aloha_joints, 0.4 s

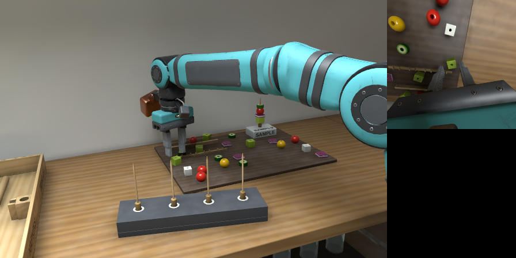R joints -38 23 72 0 84 2, 718 506 55, 0 0 -100, -58 82 0, 36. Base. Camera -182 475 419, 95 -3 -32, -4 -100 -5
[-0.657, 0.402, 1.262, -0.001, 1.469, 0.040, 0.33, 0.000, 0.000, 0.000]

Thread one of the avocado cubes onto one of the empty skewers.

[-0.657, 0.402, 1.292, 0.000, 1.439, 0.040, 0.33, 0.000, 0.000, 0.000]
